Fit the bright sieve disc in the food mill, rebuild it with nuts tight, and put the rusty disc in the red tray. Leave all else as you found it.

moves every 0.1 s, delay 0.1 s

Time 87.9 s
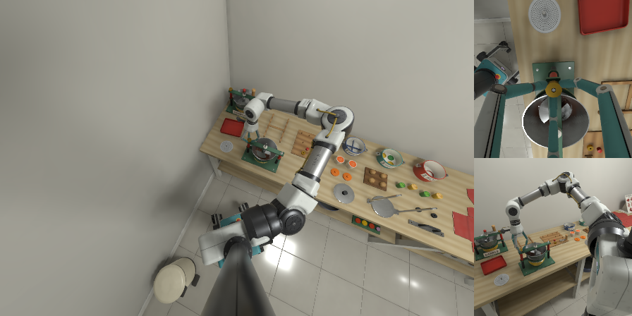C566 R515724382500600499577500564023t500483699i517509700m485509699e586620338

R500498500500427500500e500500500
R500498500500427500500
R499498500500427500500
R499498499500430500500
R499498499500450500500
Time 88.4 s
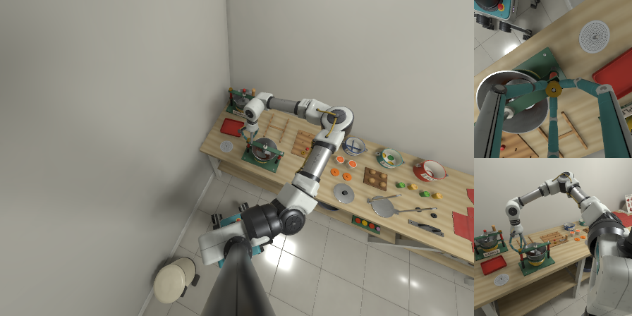C566 R515724382500600499480501598023t500483699i517509700m485509699e586620339

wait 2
Rt500513496i481490493
hold
Rt500510497i486492495m514494495
Rt500503499i495497499m505498499
R499498499500504500500t500499500i501500500m499500500
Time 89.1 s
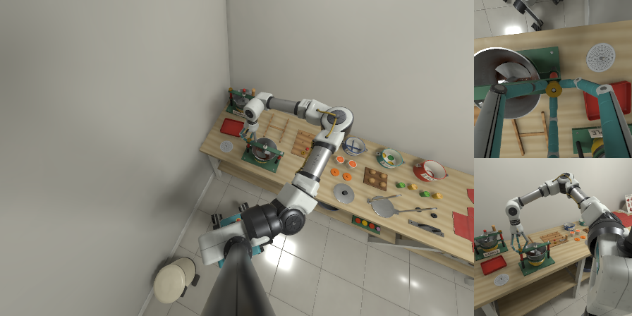C566 R515724382500600500450501586023t500483699i517509700m485510699e586621339

R499498499500524500500t500499500m499501500
R499499499500547500500t500499500i502501500m499501500e499497499
R499499499501565500500t500498500i502502500m498501500
R499499499501571500500t500497500i503502500m497502500
R499499498500573500500i501501500e496492499
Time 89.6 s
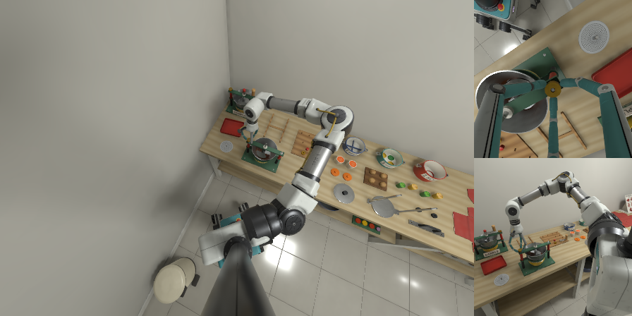C566 R515724382500600500501500600030t500479700i520511700m483511700e585619338

R499498498500573500500
R500499498500573500500m499500500
R500499499500573500500
R500499498500573500500t500499500e495490498
R499499498500573500500
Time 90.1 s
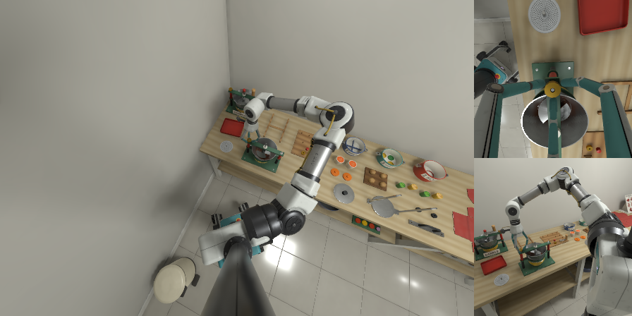C566 R515724382500600500589501546034t500477700i521511700m480512700e582614337

R499499498500573500500
R499498499500573500500
R499498499500573500500e493490498
R499498499500573499500e496495499
R499499498500573500500e502503500
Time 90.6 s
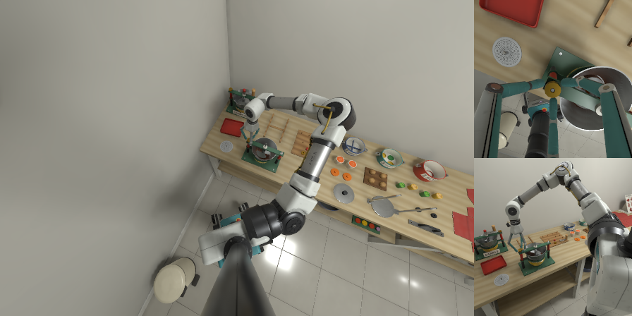C566 R515724382499600500583500444034t500476700i521511700m480512700e578608336

R500499499500573499500e501501500
R500499499500573500500e501503501
R500498499500573500500e499499500
R499499498500573500500e502503501
R499498498500573499500e501502501
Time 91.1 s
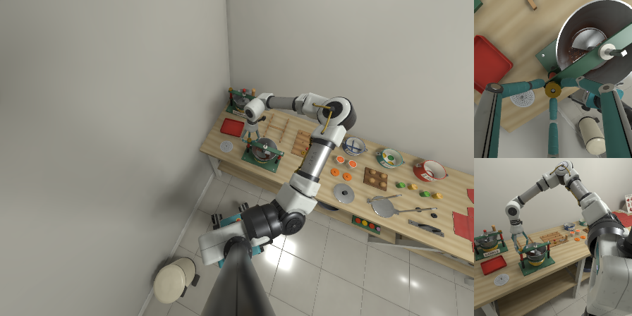C566 R515724382499600500489500401034t500476700i521511700m480512700e577607336

R499499498500573499500e502504502
R499499499500573500500e502504501
R499499499500573500500e501503501
R500498499500573500500e503505501
R500498499500573500500e500500500
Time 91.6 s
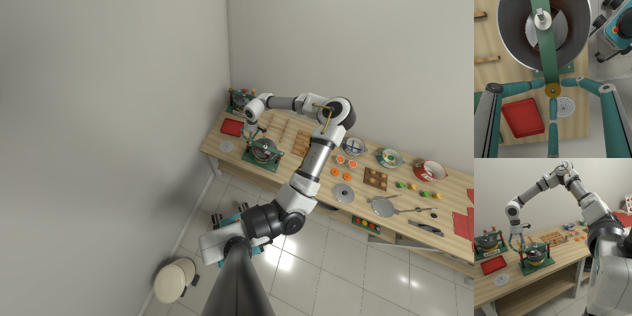C566 R515724382500600500407500462034t500476700i521511700m480512700e577607336

R499499499500569500500
R499499498500549500500
R499498498500526500500
hold
hold
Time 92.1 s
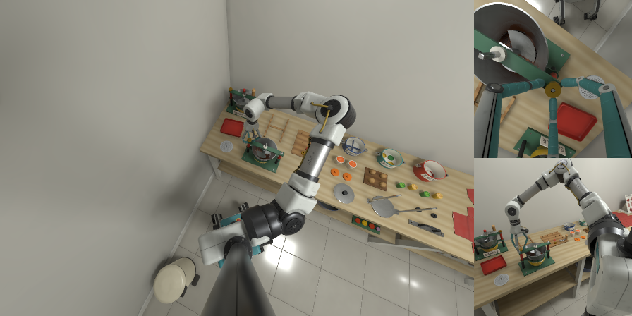C566 R515724382500600500407500536034t500476700i521511700m480512700e575604336

hold
Rt500503500i496499500m502498500
R499499499t500505500i494498500m504497500
Rt500505500i495497500m504497500e503505502
R499499499500495499500t500505500i495497500m505497500
R499499499500475499500t500502499i497498499m502499499
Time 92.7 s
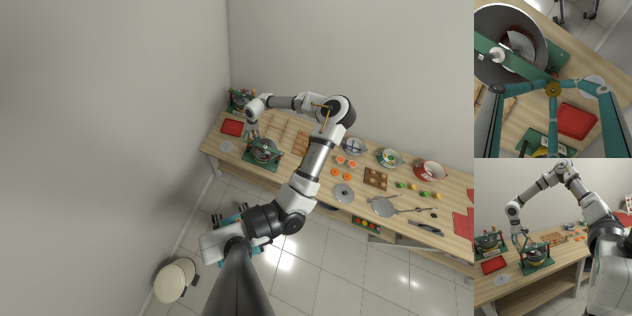C566 R515724382500600500407500536027t500480700i517510700m483510700e575604336

R499499499500452500500t500507498i490495496m508495497e512516503
R500499498500435500500t500512496i485490494m515493495
R500499498500429500500t500510497i487490495m514495496
R500498498501427500500i488489495e516519502
R499498498500427500500m514496495
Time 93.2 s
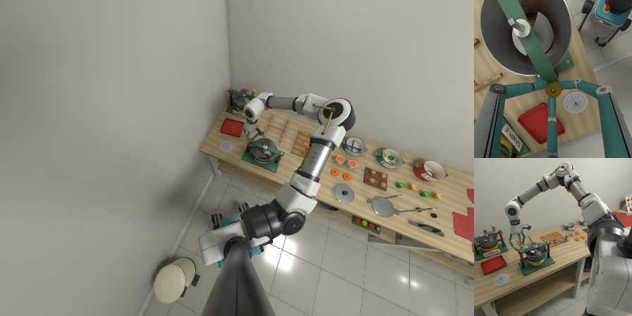C566 R515724382500600500404500472023t500482699i515511700m483508700e579609337

R500498498500427500500i489489495
R500499498500427500500e511517502
R500498498500427500500t500510497i487487494m516496495
R500499498500427500500t500511496i485487493m518495494e510517502
R500498498500427500500t500513496i484486493m520494494
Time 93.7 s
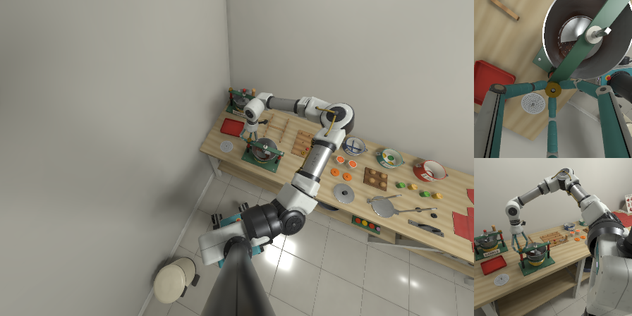C566 R515724382500600500490500401023t500482699i515510700m484508699e584617338

R500499499501427500500m520495493
R500498499500427500500i484486493e504505500
R500498499500427500500
R500498499500426500500
R500498499500426500500e501502500
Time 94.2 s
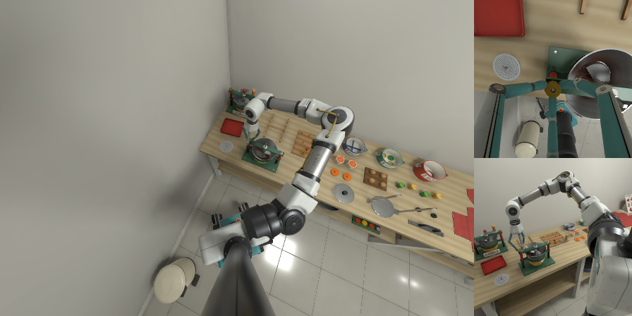C566 R515724382500600500576500435023t500482699i515509700m484508699e586619338

R500498499501427500500
R500498499501427500500
R500498500500427500500e500499500
R500498500500427500500
R499498500500427500500m518496494
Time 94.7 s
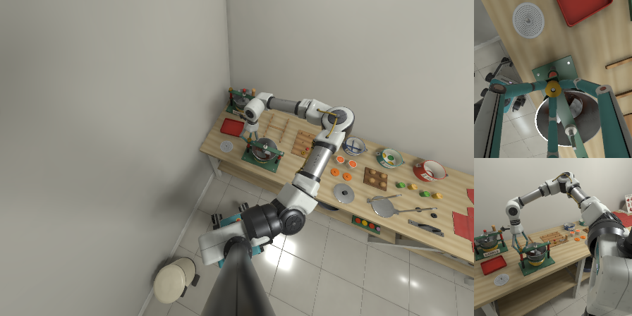C566 R515724382500600500593500537023t500482699i516509700m485508699e586620338

R499498499500427500500e500501500
R499498499500426500500
R499498499500426500500t500511497i485488494m515497495
R499498499500426500500t500509497i487490495m512498496
R499498499500431500500m513497496
